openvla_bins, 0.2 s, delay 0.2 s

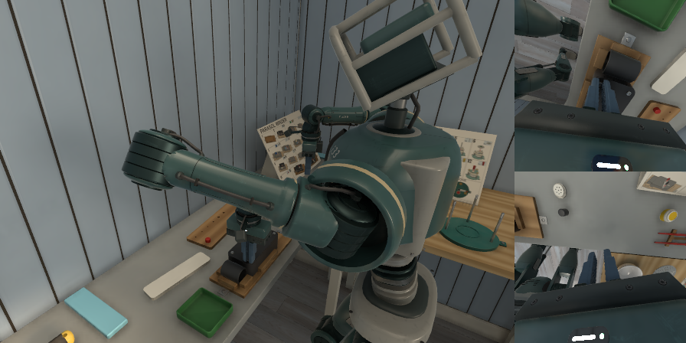R 188 -6 1105, -1 91 42, 22 -41 88, 15. L -23 237 823, -1 91 42, -91 -18 38, 7. Base. Camera 1494, 1 -90 -43

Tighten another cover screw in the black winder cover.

128 128 128 128 128 128 34 128 128 128 128 129 128 52 128 128 128
